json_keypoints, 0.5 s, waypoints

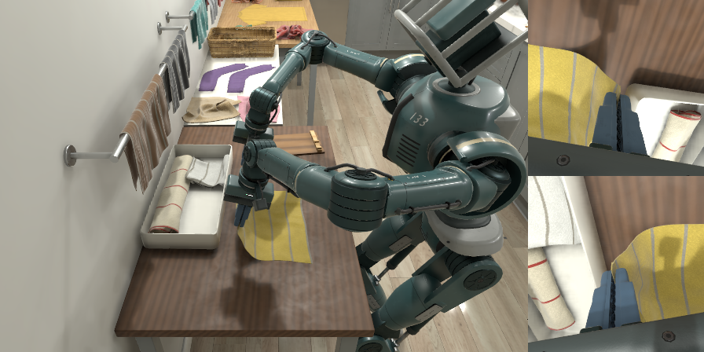R 527 -137 129, 27 0 -96, -96 0 -27, 2. L 531 121 129, 27 1 -96, 96 0 27, 2. Base. Camera 459 842 819, 1 -80 -61, -100 0 -2
{"right": {"points": [494.2, -136.9, 244.0, 537.8, -136.9, 131.7, 516.3, -137.0, 125.5]}, "left": {"points": [498.6, 119.3, 244.6, 542.2, 120.7, 132.3, 520.7, 120.7, 126.2]}, "base": [0.0, 0.0, 0.000]}

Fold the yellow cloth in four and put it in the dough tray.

{"right": {"points": [448.4, -136.8, 198.5, 489.4, -136.6, 85.3, 470.1, -136.5, 80.0]}, "left": {"points": [453.0, 119.5, 199.0, 493.7, 120.4, 85.6, 474.4, 120.4, 80.5]}}
